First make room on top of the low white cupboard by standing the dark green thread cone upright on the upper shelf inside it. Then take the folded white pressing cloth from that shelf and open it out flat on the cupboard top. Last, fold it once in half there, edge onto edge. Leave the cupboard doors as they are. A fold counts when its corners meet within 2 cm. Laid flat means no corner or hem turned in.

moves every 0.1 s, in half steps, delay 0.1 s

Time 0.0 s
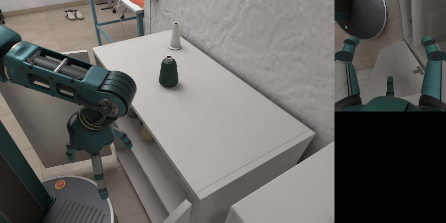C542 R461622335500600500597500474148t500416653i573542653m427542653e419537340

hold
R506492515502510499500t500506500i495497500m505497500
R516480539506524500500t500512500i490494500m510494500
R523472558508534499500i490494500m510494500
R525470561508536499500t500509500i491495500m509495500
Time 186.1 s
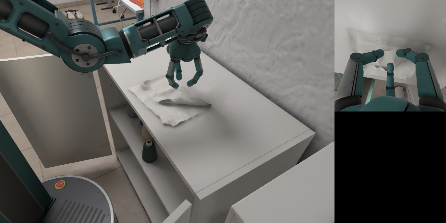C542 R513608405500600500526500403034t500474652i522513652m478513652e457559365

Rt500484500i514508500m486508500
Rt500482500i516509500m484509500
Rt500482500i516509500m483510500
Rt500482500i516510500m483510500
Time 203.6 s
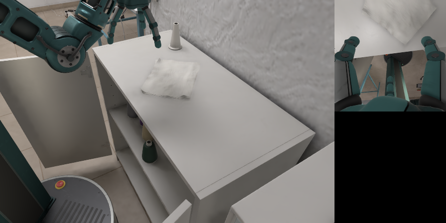C542 R478580426500600500486500401148t500416653i573542653m427542653e439567377

hold
hold
hold
hold
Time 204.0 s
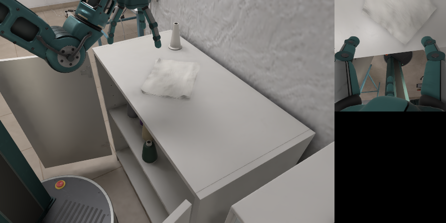C542 R478580426500600500486500401148t500416653i573542653m427542653e439567377

done
